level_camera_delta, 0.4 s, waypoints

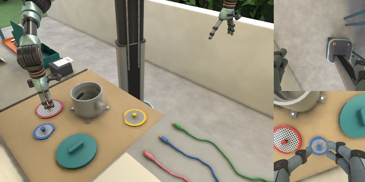R -394 578 633, 0 100 0, 42 0 -91, 27, tips 0 -22 145, 12 21 146, -12 21 146. L 477 444 1055, 0 100 0, -91 0 -42, 126, tips 0 75 145, 12 -74 147, -12 -74 147. Base. Camera 752, 0 63 78, 100 1 0

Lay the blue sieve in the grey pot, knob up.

R500501498500500500501t500500500i500500500m500500500 L500500497500500500500 B537478474
